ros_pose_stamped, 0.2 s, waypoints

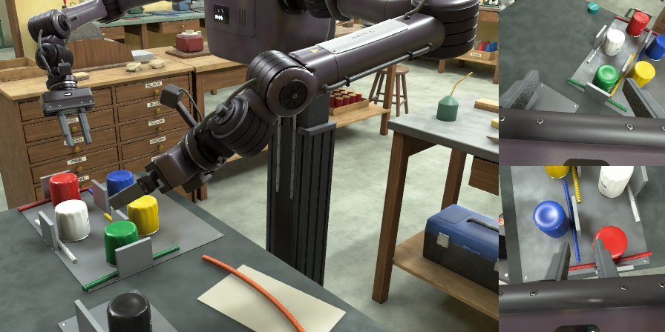R 465 -157 946, 6 56 -83, 100 -8 2, 30. L 534 281 1020, 38 -73 -57, -88 -47 1, 110. Base. Camera 847 917 1355, -59 -70 -40, -77 64 1
right_pose: {position: {x: 0.4650, y: -0.1570, z: 0.9463}, orientation: {x: -0.701, y: -0.650, z: -0.222, w: 0.194}}
right_gripper: {position: 0.0302}
left_pose: {position: {x: 0.5340, y: 0.2809, z: 1.0201}, orientation: {x: 0.760, y: -0.454, z: 0.396, w: 0.243}}
left_gripper: {position: 0.1098}
base: {forward: 0.0000, left: 0.0000, turn_left: 0.000}

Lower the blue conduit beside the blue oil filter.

right_pose: {position: {x: 0.5102, y: -0.2383, z: 0.9993}, orientation: {x: -0.745, y: -0.526, z: -0.340, w: 0.229}}
right_gripper: {position: 0.0935}
left_pose: {position: {x: 0.5338, y: 0.2808, z: 1.0198}, orientation: {x: 0.763, y: -0.453, z: 0.393, w: 0.241}}
base: {forward: 0.0005, left: -0.0003, turn_left: 0.001}
